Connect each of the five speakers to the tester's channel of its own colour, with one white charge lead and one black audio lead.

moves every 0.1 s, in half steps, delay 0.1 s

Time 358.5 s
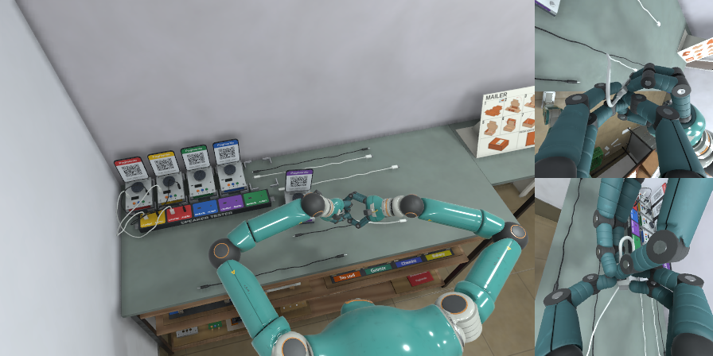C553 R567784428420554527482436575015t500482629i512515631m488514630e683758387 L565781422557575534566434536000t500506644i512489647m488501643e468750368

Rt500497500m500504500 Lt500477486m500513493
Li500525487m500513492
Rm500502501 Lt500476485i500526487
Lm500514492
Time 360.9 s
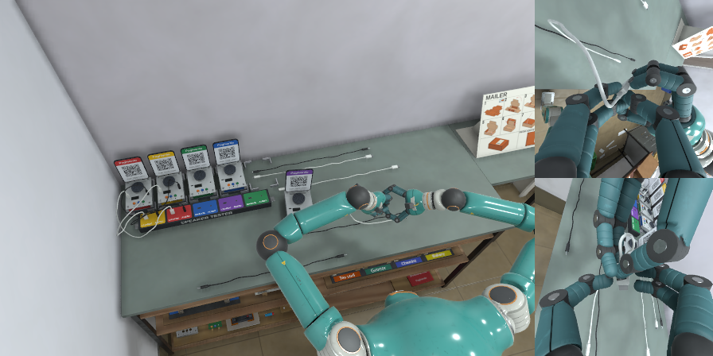C553 R601784434420554527482436575025t500478629i512521631m488520631e717758393 L600781429557575534566434536000t500506644i512489647m488502643e502750375

hold
hold
hold
hold
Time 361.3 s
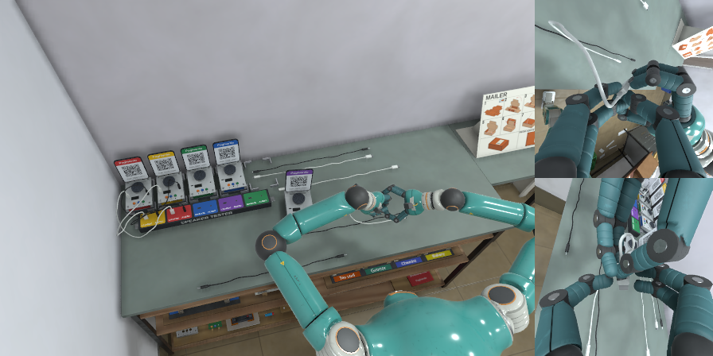C553 R601784434420554527482436575025t500478629i512521631m488520631e717758393 L599781429557575534566434536000t500506644i512489647m488502643e501750375

hold
R520510510498500498500 L496498502
R543522523496502494500 L492494506
R553530529490504486500 L488490510502502500500
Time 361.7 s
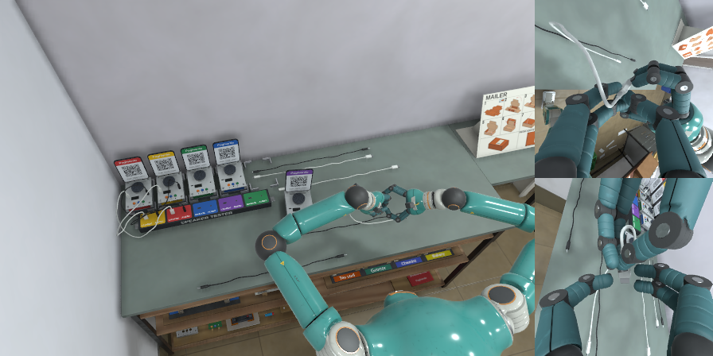C553 R604786436421555527482437575025t500478629i512521631m488520631e718758392 L599781429557575534566434536000t500506644i512489647m488502643e501750375

R553536529483506476500 L486490512
R549540527479508469500 L484490512500502498500
R547544525481510468500t500497500i500504500m500504500 L484488512500502498500
R547548523481510468500t500494500i500506500m500507500 L484488512502502500500
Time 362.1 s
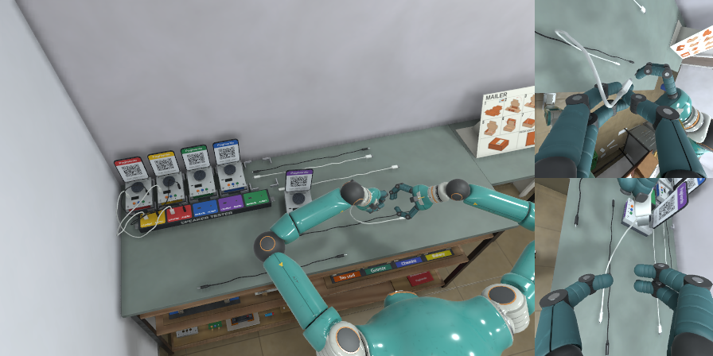C553 R615794442434572522475451584025t500478629i512521631m488520631e719757391 L596778431558574533566433535000t500506644i512489647m488502643e500750374

R545550523481510468500i500506500 L484490510502502500500
R542554521483510468500 L484490512502502500500
R540556521483512468500 L484490512502502498500
R538558519485512468500 L486488512502502498500t500476486i500528484
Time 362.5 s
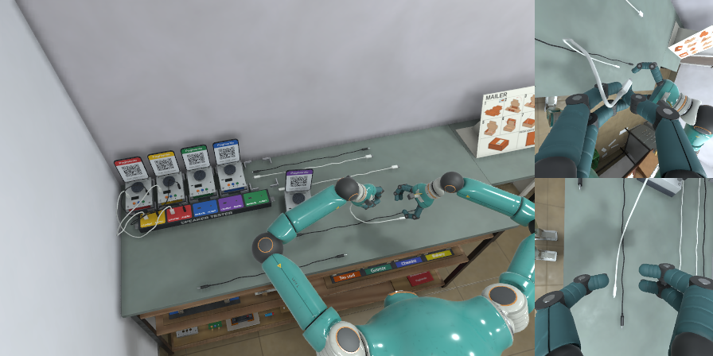C553 R626806447455588515473470591037t500472629i512527631m488527631e714757396 L592776434559574533566432532000t500506644i512489647m488502643e499750373

R536558517485512468500 L484488512
R534560515487512466500 L484488512500502500500
R530562515487512466500 L484490512502504500500
R528566515487514466500e453512529 L484490512
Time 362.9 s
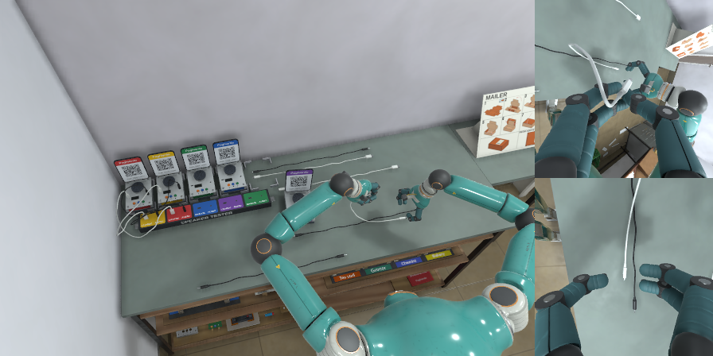C553 R635822450482598506477490597038t500472629i512527631m488527631e705761403 L588773437560573533566432530000t500506644i512489646m488502643e498750372

R524566513489514468500 L484490510
R516558508495508478500 L488490508502502498500
R510548502496504488500 L492494506
R506526500 L496498504500500500500
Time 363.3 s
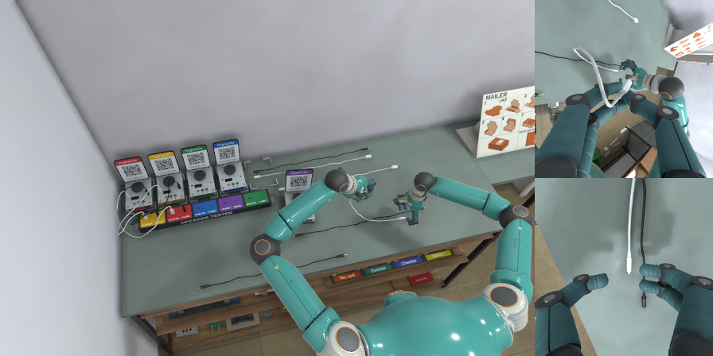C553 R639834452499600500483500598038t500472629i512527631m488527631e698764406 L586771438561572533566431529000t500506644i512489646m488502643e497750371

R502508500
hold
hold
Li500529483m500514491
L500500500504506502500
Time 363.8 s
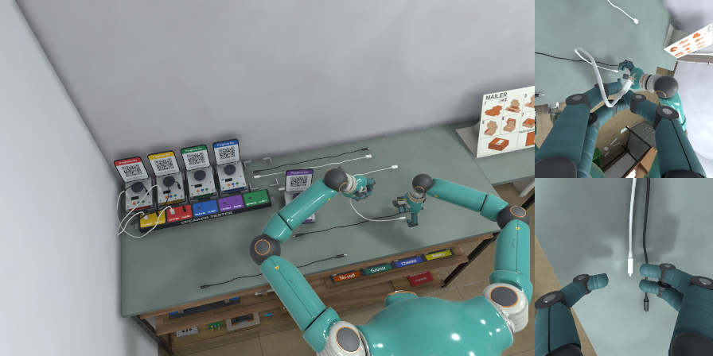C553 R639836452500600500483500599038t500472629i512527631m488527631e697766407 L585771439561572533566431529000t500506644i512489646m488502643e497750371

L502500500528532515500
L500500500551560529500
L500500500561574535500
L500500500563576535500
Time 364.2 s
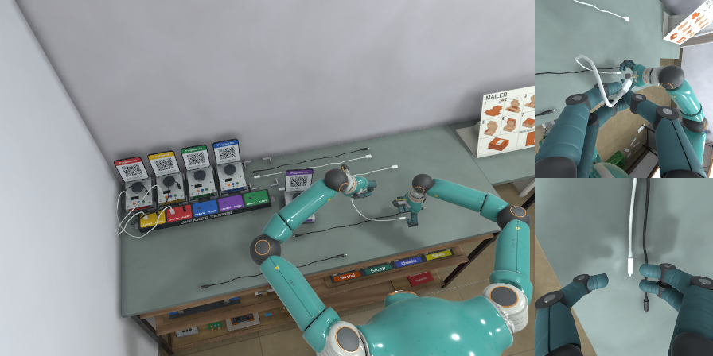C553 R639836452500600500483500599038t500472629i512527631m488527631e697766407 L585771439560572533579439489000t500506644i512490646m488502643e497752372

L500498500563576533500
L500500500563578535500
L500500500563578535500
L500500500563576535500
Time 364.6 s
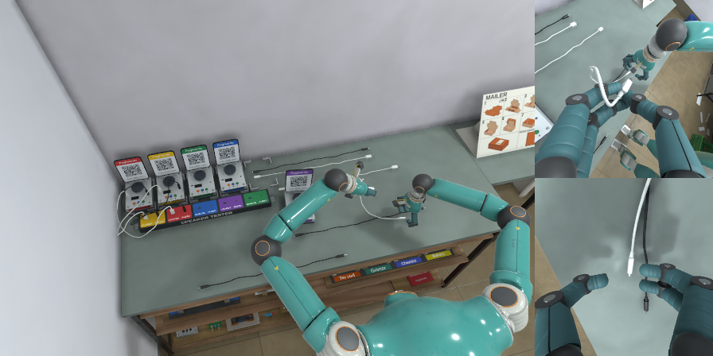C553 R639836452500600500483500599038t500472629i512527631m488527631e697766407 L585771439561572533563481425000t500506644i512490646m488502643e498754373

L500500500565576536500
L500500500565576536500
L500500500563578535500
L500500500559572533500
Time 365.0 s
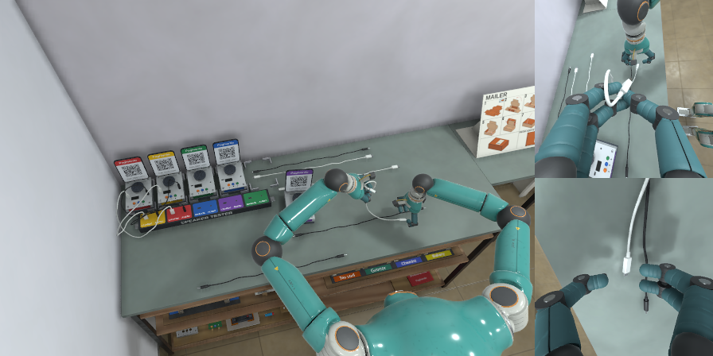C553 R639836452500600500483500599038t500472629i512527631m488527631e697766407 L585771439561572534518529406000t500506644i512490646m488502643e498756373

L500500500538544519500
L500500500512516506500
L500500500
hold
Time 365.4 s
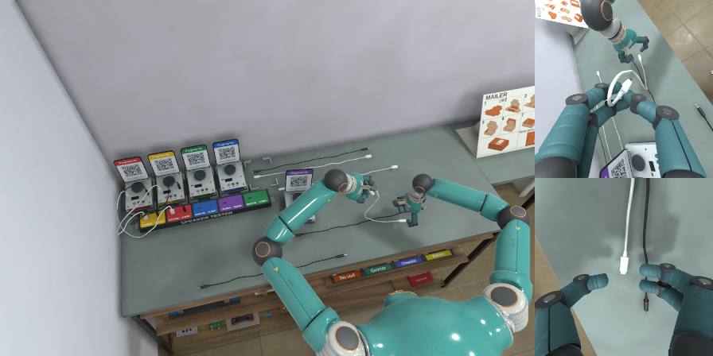C553 R639836452500600500483500599038t500472629i512527631m488527631e697766407 L585771439561572533480554418000t500506644i512490646m488502643e498757373

hold
hold
hold
hold
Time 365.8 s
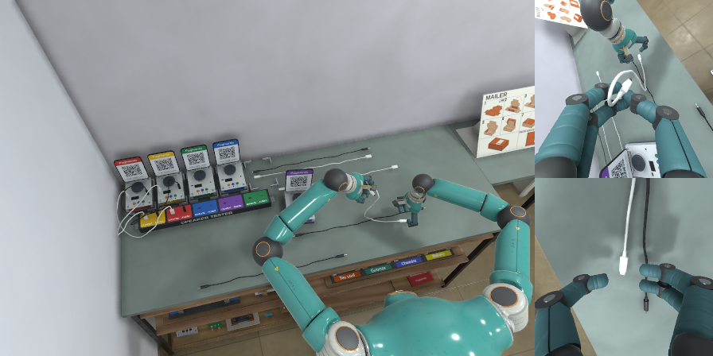C553 R639836452500600500483500599038t500472629i512527631m488527631e697766407 L585771439561572533480554418000t500506644i512490646m488502643e499757373

hold
hold
hold
hold
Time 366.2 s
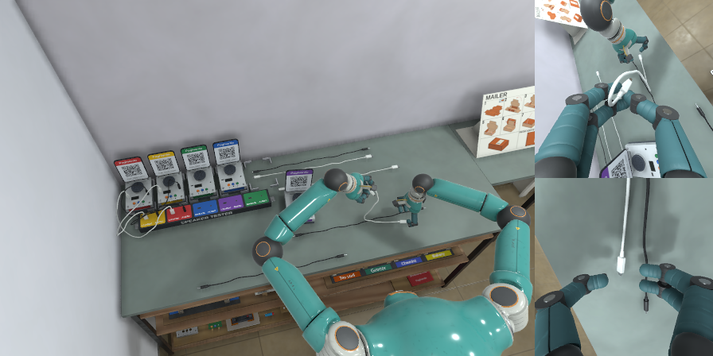C553 R639836452500600500483500599038t500472629i512527631m488527631e697766407 L585771439561572533480554418000t500506644i512490646m488502643e499757373

hold
hold
hold
Lt500477486i500530482
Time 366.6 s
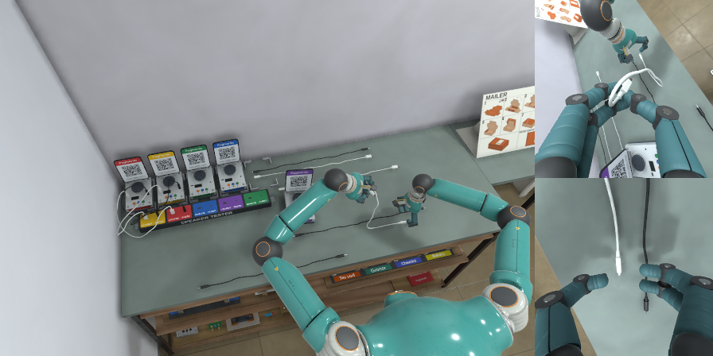C553 R639836452500600500483500599038t500472629i512527631m488527631e697766407 L585771439561572533480554418000t500506644i512490646m488502643e499757373

hold
hold
L500500500496494498500
L500500500474468485500
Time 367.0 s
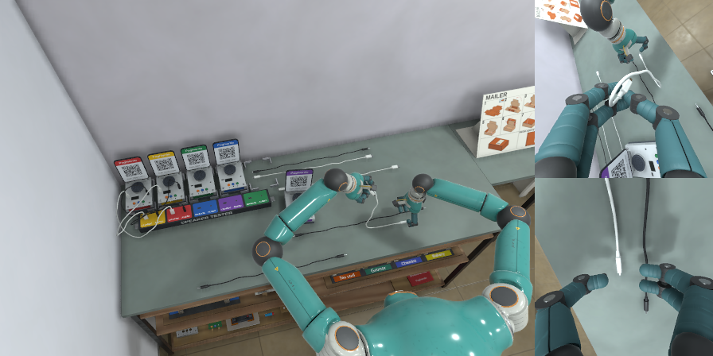C553 R639836452500600500483500599038t500472629i512527631m488527631e697766407 L585771439561572533480554418000t500506644i512490646m488502643e499757373

L500500500451440473500
L500500500439426467500e496486498
L500498500437424465500
L500500500437424465500
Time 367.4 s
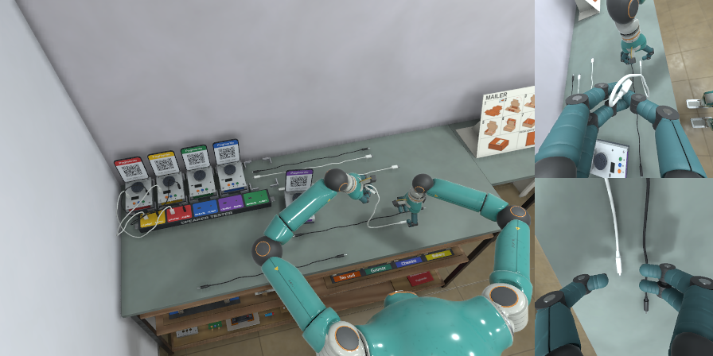C553 R639836452500600500483500599038t500472629i512527631m488527631e697766407 L585771439561572533522525406000t500506644i512490646m488502643e498755373

L500498500437424465500
L500500500437424465500
L500500500437424465500
L500500500437424465500
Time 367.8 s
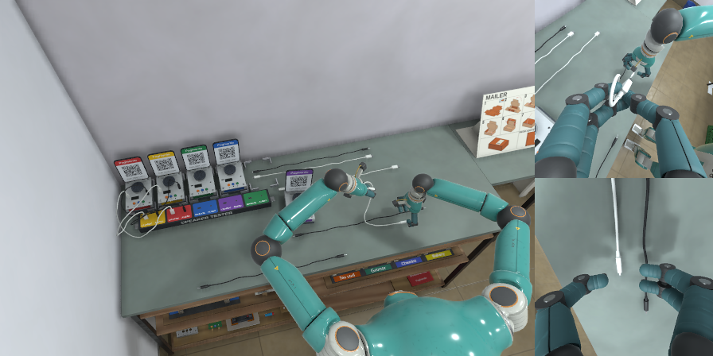C553 R639836452500600500483500599038t500472629i512527631m488527631e697766407 L585771439561572533570472434000t500506644i512490646m488502643e498754372

L500500500435424464500
L500500500435424466500e498484496
L500500500437424467500
L500498500437424465500
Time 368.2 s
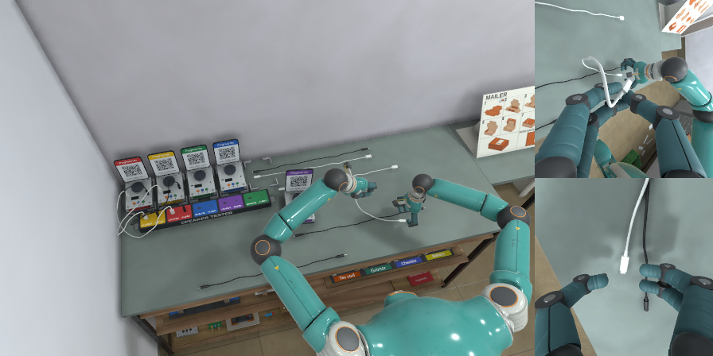C553 R639836452500600500483500599038t500472629i512527631m488527631e697766407 L585771439561572532576435503000t500506644i512490646m488502643e497751372

L498502500437424465500
L500500500437424465500
L502500500437424465500
L500500500437424467500e500478496
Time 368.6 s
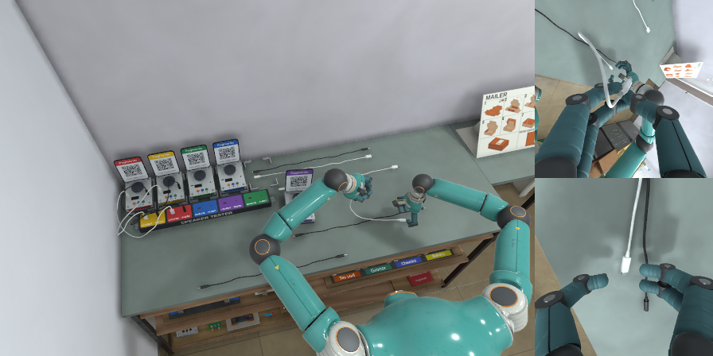C553 R639836452500600500483500599038t500472629i512527631m488527631e697766407 L585771439561572533536438569000t500506644i512490646m488502643e497749371

L500500500435424466500
L500498500437424465500
L498502500437424465500
L498500500437424465500
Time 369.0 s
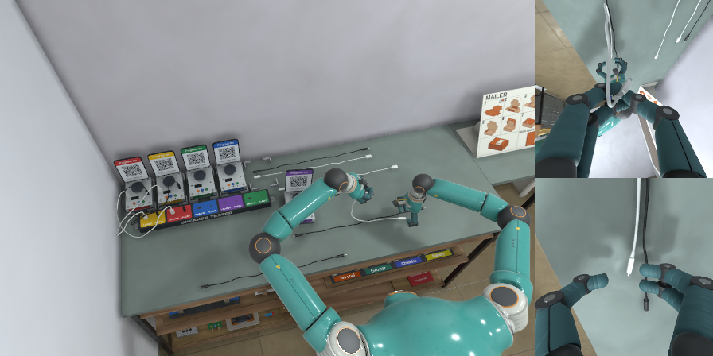C553 R639836452500600500483500599038t500472629i512527631m488527631e697766407 L586771439561572533475478594000t500506644i512490646m488502643e497745370

L500500500435424464500
L502500500437424467500t500478487i500530481
L500500500441430469500
L500498498462456479500
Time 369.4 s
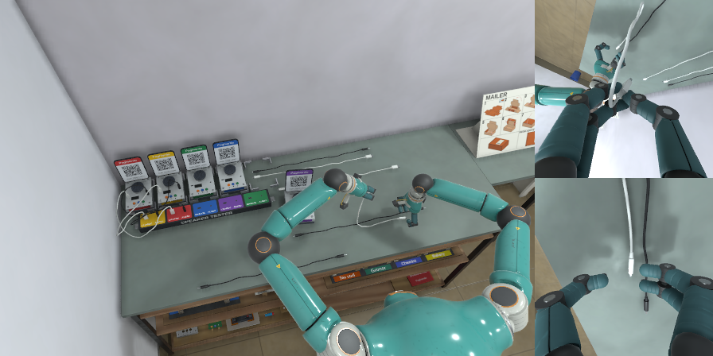C553 R639836452500600500483500599038t500472629i512527631m488527631e697766407 L585771439561572533429532563000t500506644i512490646m488502643e496742369

L498500500
hold
L500500500500500500500
hold
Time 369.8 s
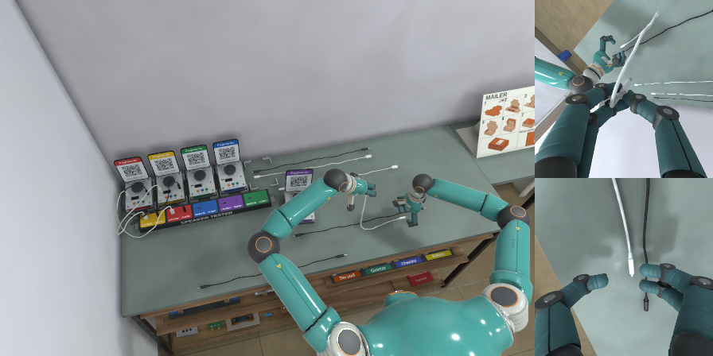C553 R639836452500600500483500599038t500472629i512527631m488527631e697766407 L585771439561572533422547542000t500506644i512490646m488502643e496741369

hold
hold
hold
R500526512500494500500t500505500i500495500m500495500
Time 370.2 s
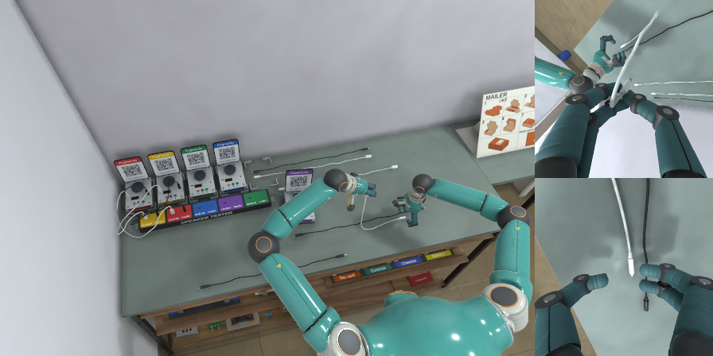C553 R639836452500600500483500599038t500472629i512527631m488527631e697766407 L585771439561572533422547541000t500506644i512490646m488502643e496741369

R501548522500488500500t500506500
R502546516i500495500m500495500
R500532506t500503500i500496500m500496500
R500522500t500499499i500499499m500499499
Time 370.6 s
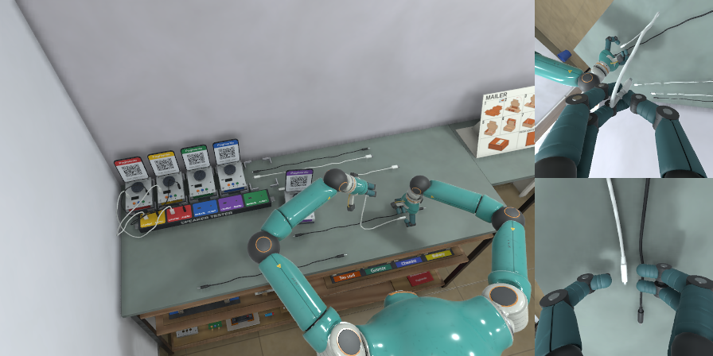C553 R640843455500600500478500598029t500477629i512523631m488523631e695769408 L585771439561572533422547541000t500506644i512490646m488502643e496741369

R500514500t500501499i500497499m500497499 L500500500
R500514496t500498500i500500501m500499500
Rt500501500i500499501m500498501
R502512494498498498500t500501501i500500502m500500502
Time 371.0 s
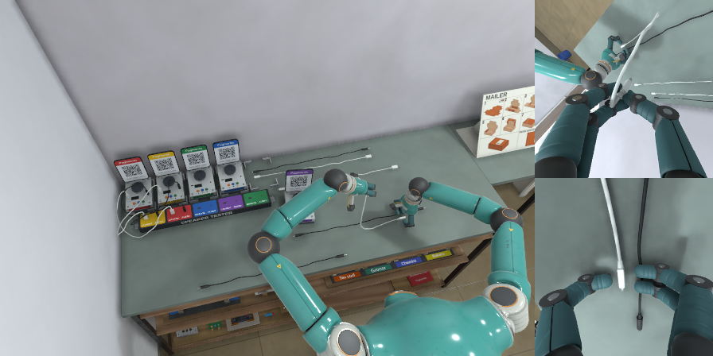C553 R639845456500600501478499598026t500477629i512520629m488520629e694771408 L585771439561572533422547541000t500506644i512490646m488502643e496741369

Rt500502500i500500501m500500501
Rt500504499i500498500m500498500
R502510494t500501500i500500501m500500501
R500508494t500503501i500498502m500497502
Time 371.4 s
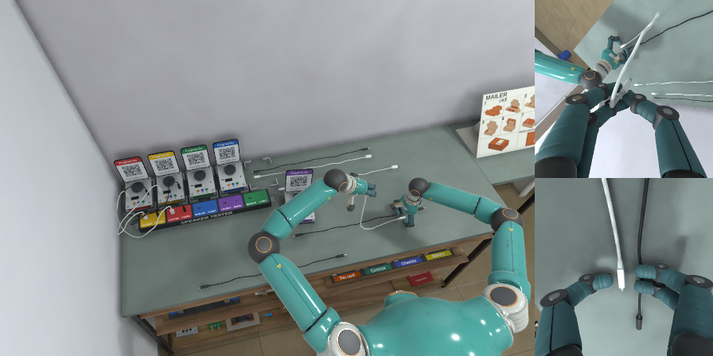C553 R639845456500600502477498597024t500479629i512520629m488520629e694771408 L585771439561572533422547541000t500506644i512490646m488502643e496742369

Rt500504501i500502502m500497502
hold
Rt500504500m500501501
Rt500503500
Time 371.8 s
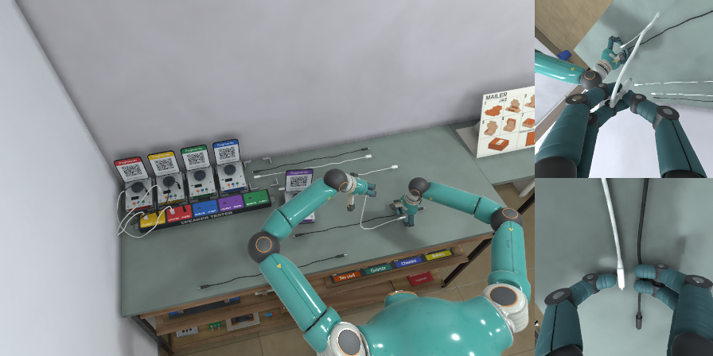C553 R639845456500600502477498597020t500483630i512520630m488520630e694770408 L585771439561572533422547541000t500506644i512490646m488502643e496741369

Rt500503500
hold
Rt500502500
Rt500502500
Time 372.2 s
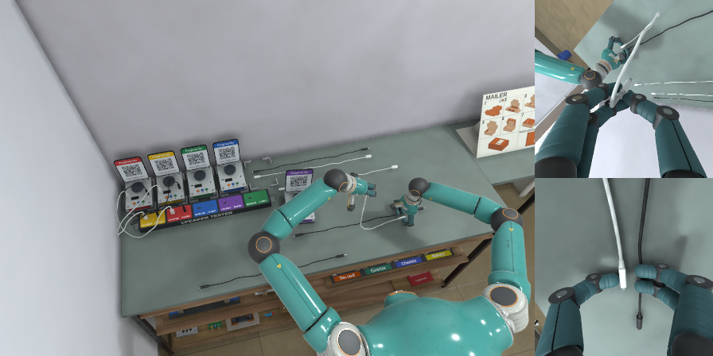C553 R640845456500600502477499597017t500486630i512521629m488521630e694770408 L585771439561572533422547541000t500506644i512490646m488502643e496741369

Rt500502500
Rt500502500
Rt500502500
Rt500502500
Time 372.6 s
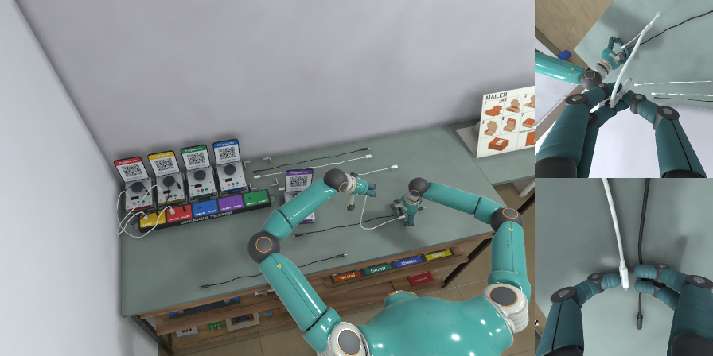C553 R640845456500600502477499597016t500488630i512521629m488521630e694770408 L585771439561572533422547541000t500506644i512490646m488502643e496741369

hold
Rt500502500
hold
hold
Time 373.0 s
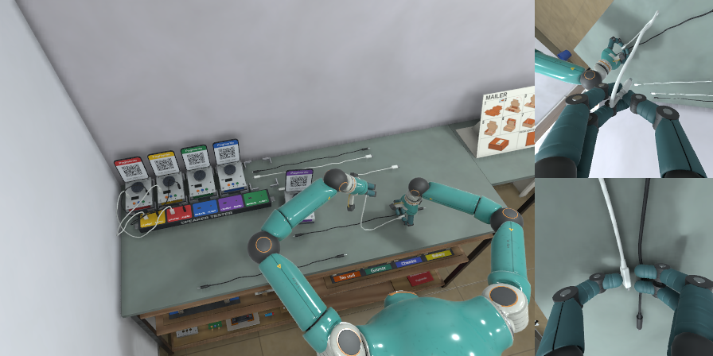C553 R640845456500600502477499597014t500490629i512521629m488521630e694770408 L585771439561572533422547541000t500506644i512490646m488502643e496741369

Rt500502500
hold
hold
Rt500501500
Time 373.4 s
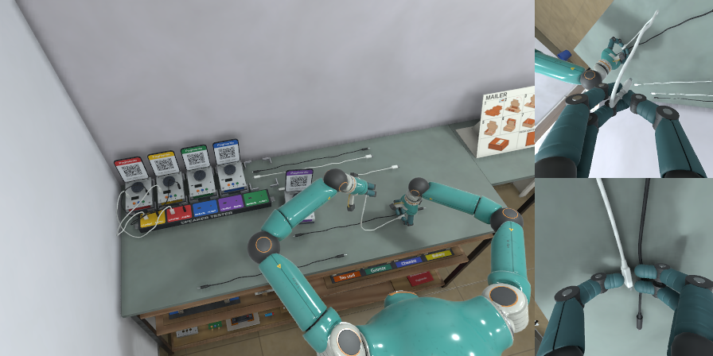C553 R640845456500600502477499597011t500492629i512521629m488521630e694770408 L585771439561572533422547541000t500506644i512490646m488502643e496741369

Rt500502500
hold
hold
Rt500502500
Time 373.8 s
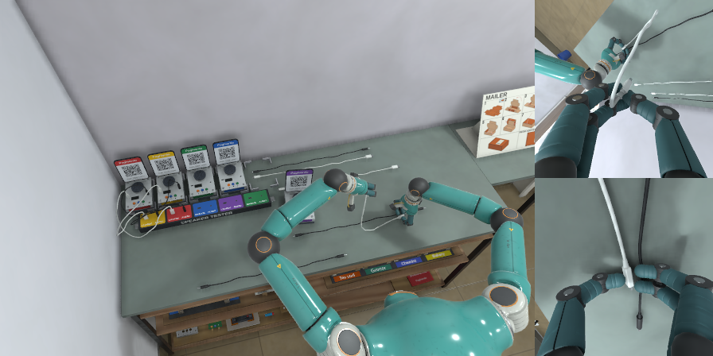C553 R640845456500600502477499597010t500494629i512521629m488521630e694770408 L585771439561572533422547541000t500506644i512490646m488502643e496741369

hold
Rt500497500
Rt500499499i500499501m500498500
Rt500501498i500497500m500497499
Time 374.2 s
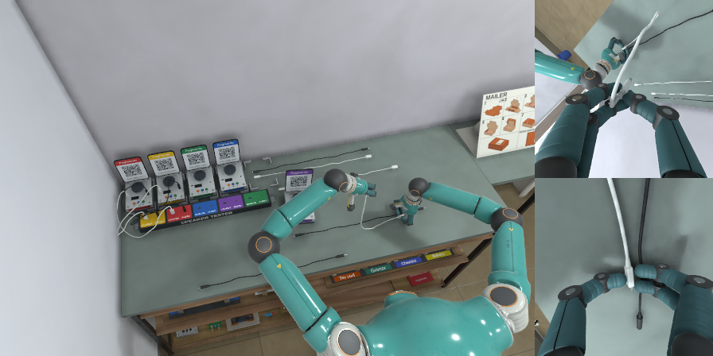C553 R640845456500600502477499597009t500495630i512521629m488521630e694770408 L585771439561572533422547541000t500506644i512490646m488502643e496741369

Rt500504497i500496499m500496499 Lt500478488i500531481
Rt500500501i500498501m500498501
Rt500501501i500501501m500496501
R502508494t500495502i500502502
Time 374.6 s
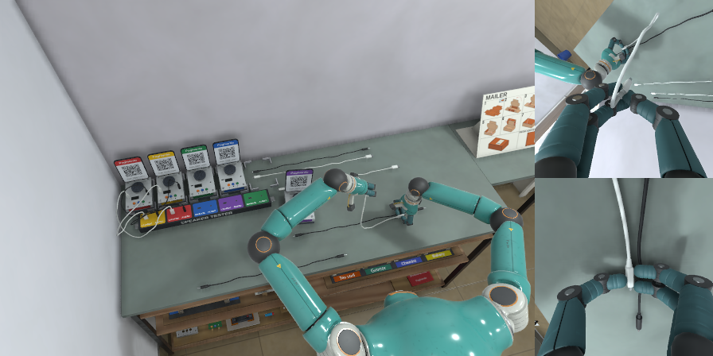C553 R639845456500600502477499597008t500495628i512520629m488520629e694770408 L585771439561572533422547541000t500506645i512490646m488503643e496741369

Rt500497500i500501501m500501500
Rt500499499i500499501m500499500
Rt500503498i500497500m500497499
Rt500505497m500496499
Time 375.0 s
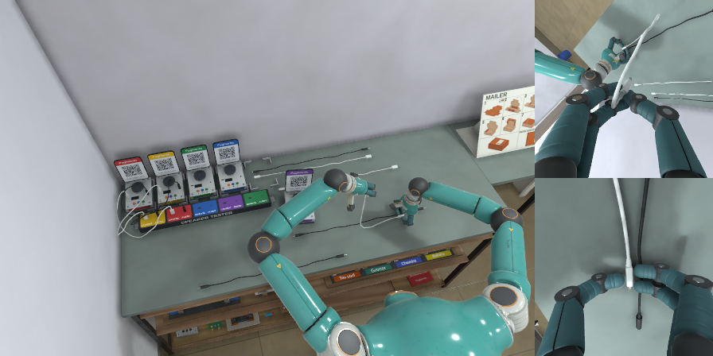C553 R639845456500600501477499597011t500492629i512520629m488520630e694770408 L585771439561572533422547541000t500506645i512490646m488503642e496741369

hold
Rt500502499
Ri500497500
hold
